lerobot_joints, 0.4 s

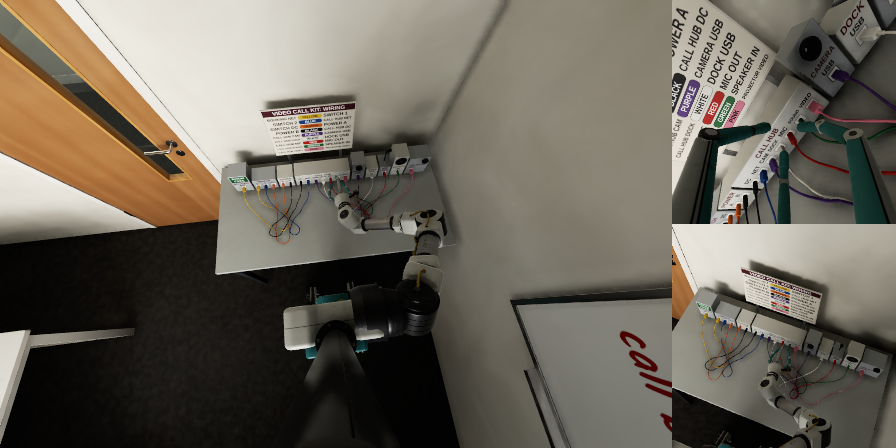R joints 56 35 -110 88 -28 -57 -61, 695 -98 104, 91 7 -40, -40 -5 -92, 46, tips 0 -29 199, 25 14 199, -26 15 200. Torso joints 483. Base. Camera 33 -14 1203, 36 -4 -93, -13 -99 0
{"j1.pos": 55.8, "j2.pos": 35.1, "j3.pos": -110.0, "j4.pos": 88.4, "j5.pos": -27.6, "j6.pos": -57.5, "j7.pos": -61.4, "grip.pos": 26, "thumb_x.pos": 0.0, "thumb_y.pos": -29.4, "thumb_z.pos": 199.5, "index_x.pos": 25.4, "index_y.pos": 14.1, "index_z.pos": 199.0, "middle_x.pos": -26.1, "middle_y.pos": 15.2, "middle_z.pos": 199.7, "t1.pos": 483.5, "forward.pos": 0.0, "left.pos": 0.0, "turn_left.pos": 0.0}

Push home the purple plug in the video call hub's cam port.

{"j1.pos": 69.7, "j2.pos": 43.8, "j3.pos": -114.8, "j4.pos": 98.6, "j5.pos": -2.2, "j6.pos": -42.4, "j7.pos": -80.0, "grip.pos": 26, "thumb_x.pos": 0.0, "thumb_y.pos": -28.9, "thumb_z.pos": 199.3, "index_x.pos": 25.4, "index_y.pos": 14.0, "index_z.pos": 199.0, "middle_x.pos": -25.1, "middle_y.pos": 14.8, "middle_z.pos": 199.6, "t1.pos": 483.4, "forward.pos": 0.2, "left.pos": 0.0, "turn_left.pos": 0.0}
